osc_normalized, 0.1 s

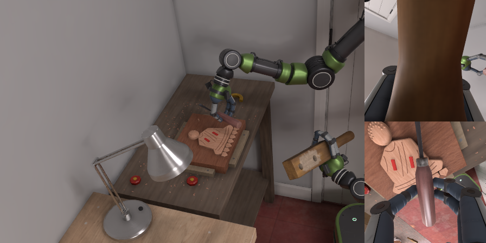R 695 -94 137, -3 4 -100, -69 -72 -1, 22, tips 0 -19 145, 12 19 145, -12 20 146. L 357 69 168, 34 -61 72, 72 -32 -61, 0, tips 0 3 142, 12 0 142, -12 -12 145. Base. Camera 517 1301 1275, 19 -76 -63, -98 -11 -16

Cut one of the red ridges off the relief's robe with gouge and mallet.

[-0.024, 0.142, 0.027, 0.070, 0.065, 0.006, 0.89, 0.000, 0.000, 0.000, 0.000, 0.000, 0.000, 0.000, 0.000, 0.000, 0.089, -0.023, 0.068, 0.011, -0.069, -0.040, 1.00, 0.000, 0.000, 0.000, 0.000, 0.000, 0.000, 0.000, 0.000, 0.000, 0.000, 0.000, 0.000]
